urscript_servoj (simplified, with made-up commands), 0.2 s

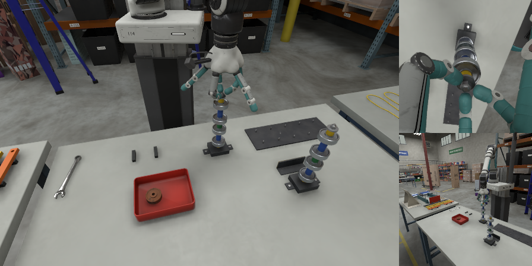R joints -37 27 111 0 42 -116, 454 300 240, 0 -1 -100, -90 44 0, 21, tips 0 -19 133, 111 -36 131, 11 15 133, -11 15 132, -112 -37 129. Torso joints 767. Base. Camera 999 274 575, -74 -6 -67, -7 100 -1
servoj([-0.6495, 0.4786, 1.9394, -0.0030, 0.7271, -2.0295])
rq_move(221)
set_thumb([0.000, -0.019, 0.133])
set_index([0.111, -0.036, 0.131])
set_middle([0.011, 0.015, 0.133])
set_ring([-0.011, 0.015, 0.132])
set_little([-0.112, -0.037, 0.129])
set_torso([0.767])
set_base([0.000, 0.000, 0.0000])

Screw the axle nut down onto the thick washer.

servoj([-0.6529, 0.4778, 1.9411, -0.0068, 0.7259, -2.4769])
set_index([0.113, -0.037, 0.128])
set_little([-0.112, -0.036, 0.130])
